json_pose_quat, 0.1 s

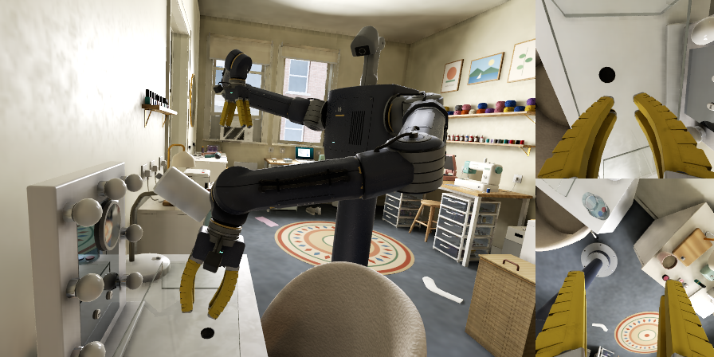R 429 -284 453, 0 0 -100, 15 -99 0, 110. L 758 252 96, 24 -4 -97, 87 -43 23, 30. Camera 952 737 446, -56 -82 -16, -83 55 7
{"right": {"position": [0.429, -0.284, 0.453], "rotation": [0.001, -0.997, -0.076, 0.000], "gripper": 0.110}, "left": {"position": [0.758, 0.252, 0.096], "rotation": [0.083, 0.842, 0.526, 0.091], "gripper": 0.030}}

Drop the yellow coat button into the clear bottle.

{"left": {"position": [0.740, 0.260, 0.092], "rotation": [0.082, 0.842, 0.525, 0.091]}}
